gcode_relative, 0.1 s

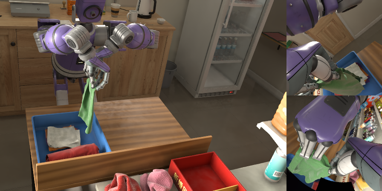R 633 -82 309, 9 -10 -99, 1 99 -10, 0, tips 15 36 126, 22 51 126, 4 51 127, -13 47 121. L 547 -80 309, 10 -11 -99, 1 99 -11, 0, tips 13 -36 125, 20 -49 125, 4 -50 126, -12 -47 122. Base. Camera 1634 -404 927, -75 41 -52, 39 91 16

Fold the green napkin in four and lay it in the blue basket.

T1 G91 G1 X0.6 Y-0.4 Z-4.7
T2 G91 G1 X0.4 Y0.2 Z-4.6
